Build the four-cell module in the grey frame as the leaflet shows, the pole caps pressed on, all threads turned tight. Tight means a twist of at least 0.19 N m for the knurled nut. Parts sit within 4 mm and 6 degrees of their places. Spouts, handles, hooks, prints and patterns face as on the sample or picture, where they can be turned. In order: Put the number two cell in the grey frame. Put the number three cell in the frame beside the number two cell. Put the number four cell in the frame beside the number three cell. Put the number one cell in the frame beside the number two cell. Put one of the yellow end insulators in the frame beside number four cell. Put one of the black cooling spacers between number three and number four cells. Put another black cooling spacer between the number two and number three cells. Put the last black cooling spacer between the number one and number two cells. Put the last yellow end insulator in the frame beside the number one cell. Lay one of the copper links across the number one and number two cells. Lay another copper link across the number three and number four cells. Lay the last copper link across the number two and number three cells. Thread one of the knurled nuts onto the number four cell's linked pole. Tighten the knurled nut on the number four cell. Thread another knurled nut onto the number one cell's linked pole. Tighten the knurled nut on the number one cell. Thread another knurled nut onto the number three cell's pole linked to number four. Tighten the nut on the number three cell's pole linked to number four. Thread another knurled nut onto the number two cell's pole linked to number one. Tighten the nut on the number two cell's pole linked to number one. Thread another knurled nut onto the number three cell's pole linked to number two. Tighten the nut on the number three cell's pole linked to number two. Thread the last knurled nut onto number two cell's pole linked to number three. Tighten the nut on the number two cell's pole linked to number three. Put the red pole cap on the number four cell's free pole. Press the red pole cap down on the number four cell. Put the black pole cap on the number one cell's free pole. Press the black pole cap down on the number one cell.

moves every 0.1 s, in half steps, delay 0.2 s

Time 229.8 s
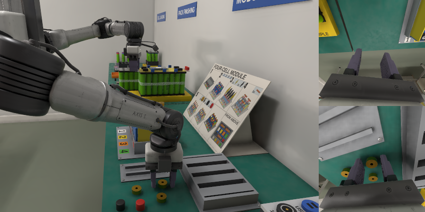C518 R505600381500600500600500506040e450517333 L471546523500600500495500400046e422499589

R500500500500500500476
hold
hold
hold
hold
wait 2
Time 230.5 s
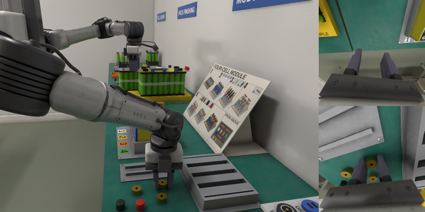C518 R505600381500600500600500506024e450517333 L471546523500600500495500400046e422499589

hold
R500498500500500500491
hold
R500500500
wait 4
R500482500
R499462502500498500500
R502436508500492500500
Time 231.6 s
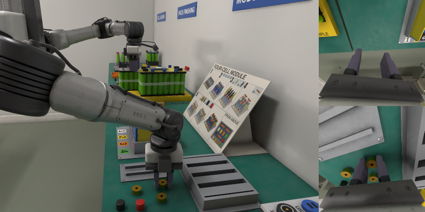C518 R505599382500600500600500506023e449517333 L471546523500600500495500400046e422499589

R501418520500484500500
R502412544499464502500
R501420568499444502500e525462531
R501438594500428500500e539466547
R502454606500416500500e547472559
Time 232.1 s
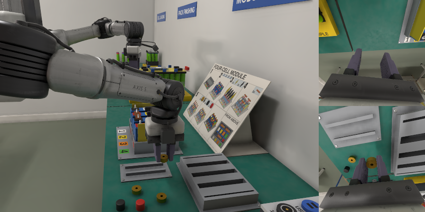C518 R505577393500600500592500539023e451509335 L471546523500600500495500400046e422500589

R500466613500410500500
R502468614502408501500
R502470614502408501500
R502468614500408500500e545484584
R500468613500408500500e540480588
